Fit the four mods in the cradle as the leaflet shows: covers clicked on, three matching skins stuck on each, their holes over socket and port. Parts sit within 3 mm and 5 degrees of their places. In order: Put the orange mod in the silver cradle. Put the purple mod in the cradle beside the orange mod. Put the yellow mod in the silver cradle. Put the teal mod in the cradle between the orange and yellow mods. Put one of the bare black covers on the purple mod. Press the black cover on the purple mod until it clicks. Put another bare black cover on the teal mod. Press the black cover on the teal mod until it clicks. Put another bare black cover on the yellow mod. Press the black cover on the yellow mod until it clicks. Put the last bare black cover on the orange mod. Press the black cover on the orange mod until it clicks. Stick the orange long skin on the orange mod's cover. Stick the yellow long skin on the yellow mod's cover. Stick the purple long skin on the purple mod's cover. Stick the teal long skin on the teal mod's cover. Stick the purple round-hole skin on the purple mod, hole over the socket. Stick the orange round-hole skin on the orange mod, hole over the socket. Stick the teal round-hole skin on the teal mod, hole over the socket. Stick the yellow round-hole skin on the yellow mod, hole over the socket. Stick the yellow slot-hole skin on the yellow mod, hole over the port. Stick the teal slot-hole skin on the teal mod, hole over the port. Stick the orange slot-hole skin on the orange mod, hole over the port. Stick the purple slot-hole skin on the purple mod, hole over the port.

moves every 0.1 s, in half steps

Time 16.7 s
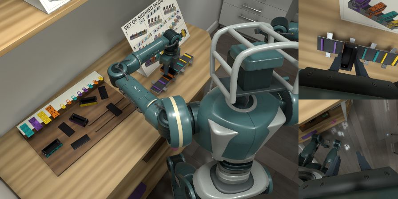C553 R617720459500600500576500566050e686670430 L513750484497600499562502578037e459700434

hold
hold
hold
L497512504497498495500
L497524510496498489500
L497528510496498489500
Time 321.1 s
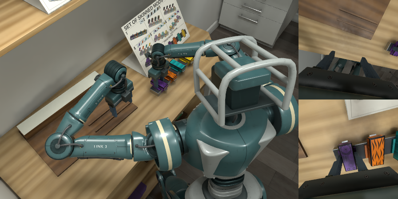C553 R502758469501600499561500579037e574690456 L462718406500600500562500579080e420688348

hold
hold
R502502500500500500513
hold
hold
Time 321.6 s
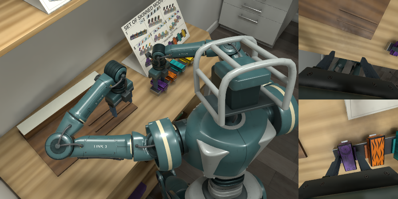C553 R502758469501600500562500579050e574690456 L462718406500600500561500579080e420688348

hold
R498486500
R500464500
R507436498500500500530
R517414496
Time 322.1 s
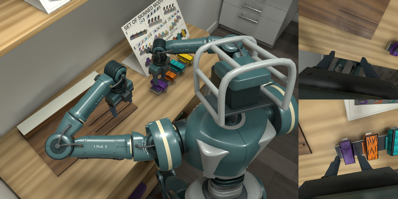C553 R503749469501600500562500579056e575686456 L461718406500600500561500579080e420688348

R534408496
R555412495501500502500
R560428493
R551446493
R532468496
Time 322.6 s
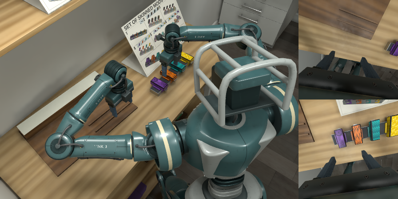C553 R516729468499600501561500579080e589675458 L462718406500600500562500579080e420688348

R515486500
hold
hold
hold
hold
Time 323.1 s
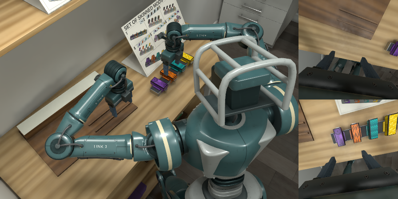C553 R517728468500600500562500579080e591674458 L462718406500600500561500579080e420688348

hold
hold
hold
hold
hold
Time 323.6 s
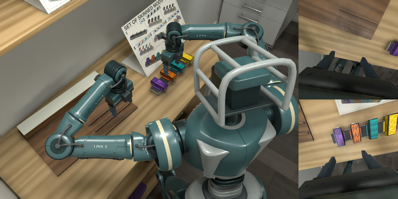C553 R517728468500600500562500579080e591674458 L462718406500600500561500579080e420688348

done
